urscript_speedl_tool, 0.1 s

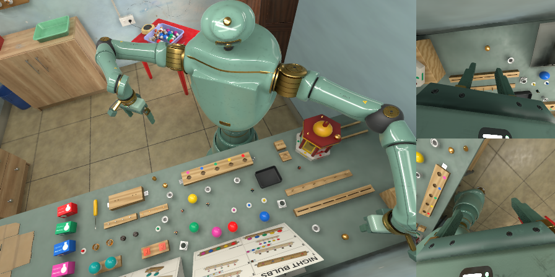R -384 733 559, 1 100 1, -92 0 40, 110. L 465 841 99, 0 100 0, -100 0 6, 44. Base. Camera 1042, -10 86 50, 99 11 0

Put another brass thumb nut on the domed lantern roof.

speedl(in_tool([0.000, 0.000, 0.000, 0.00, 0.00, 0.00]), a=5) # right
rq_move(0) # right
speedl(in_tool([-0.001, 0.003, 0.198, 0.00, 0.00, 0.00]), a=5) # left
rq_move(154) # left
set_base([0.000, 0.000, 0.00])
